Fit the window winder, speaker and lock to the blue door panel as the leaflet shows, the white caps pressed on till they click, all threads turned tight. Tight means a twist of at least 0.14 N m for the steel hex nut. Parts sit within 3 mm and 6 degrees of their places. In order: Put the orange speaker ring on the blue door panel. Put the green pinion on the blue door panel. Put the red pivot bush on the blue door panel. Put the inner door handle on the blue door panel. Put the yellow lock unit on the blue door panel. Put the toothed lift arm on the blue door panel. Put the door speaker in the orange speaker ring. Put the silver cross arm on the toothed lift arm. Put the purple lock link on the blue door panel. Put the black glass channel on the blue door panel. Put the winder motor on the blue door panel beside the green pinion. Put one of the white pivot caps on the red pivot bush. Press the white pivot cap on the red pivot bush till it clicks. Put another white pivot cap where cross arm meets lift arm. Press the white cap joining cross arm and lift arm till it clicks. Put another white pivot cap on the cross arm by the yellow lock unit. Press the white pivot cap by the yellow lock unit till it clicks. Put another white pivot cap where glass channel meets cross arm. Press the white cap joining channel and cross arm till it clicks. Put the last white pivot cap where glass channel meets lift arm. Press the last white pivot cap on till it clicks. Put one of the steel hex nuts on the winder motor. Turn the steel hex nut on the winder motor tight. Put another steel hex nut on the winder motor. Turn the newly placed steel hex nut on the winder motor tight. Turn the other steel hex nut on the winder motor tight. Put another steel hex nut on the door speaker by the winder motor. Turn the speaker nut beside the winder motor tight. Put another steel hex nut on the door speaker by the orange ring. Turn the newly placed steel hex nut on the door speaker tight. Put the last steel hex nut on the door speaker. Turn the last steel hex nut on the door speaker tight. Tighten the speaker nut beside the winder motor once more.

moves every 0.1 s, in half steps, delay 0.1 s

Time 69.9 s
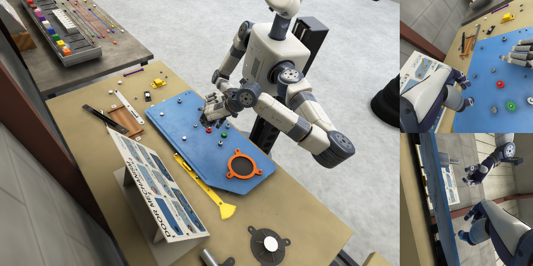C550 R515684442406522475503429430017t515524625i515569626m506543574r490540566l478539559e549717550 L525663398500600500598500481027t515474624i524433626m506433625r490460566l479461559e618637353

R501458502
R500430500e451480469
R499414498e410458458
R499400498e386436447
R499398498e386424441
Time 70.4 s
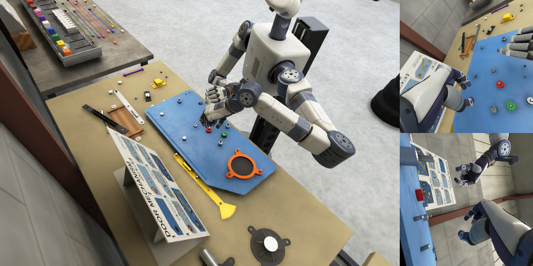C550 R515669442406522474503429430017t515524625i515569626m506543574r490540566l478539559e535710542 L525663398500600500598500481027t515474624i524433626m506433625r490460566l479461559e618637353

R500400500e400418438
R502410499e414418444
R500430500e435428459
R500450500e451440471
R500474500e473464485
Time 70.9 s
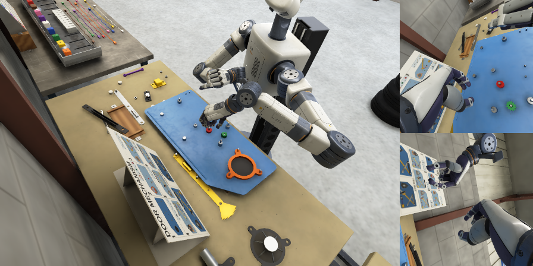C550 R515648442406522474503429429017t515524625i515569626m506543574r490540566l478539559e515692530 L525663398500600500598500481027t515474624i524433626m506433625r490460566l479461559e618637353

hold
hold
hold
hold
R499496498496498501500
R500488494492496502500
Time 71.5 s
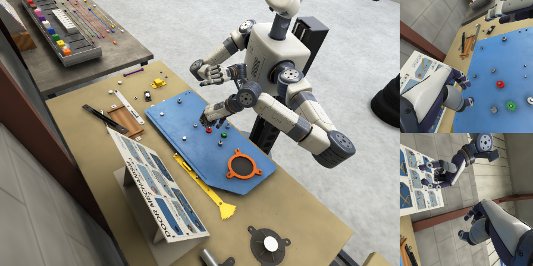C550 R515646442406521473504428431017t515524625i515569626m506543574r490540566l478539559e514690529 L525663398500600500598500481027t515474624i524433626m506433625r490460566l479461559e618637353

R500478487486492502500
R501468483480488504500
R504458478476482505500e486484502
R505450475471478509500e482478503
R510442472469474509500e480476504
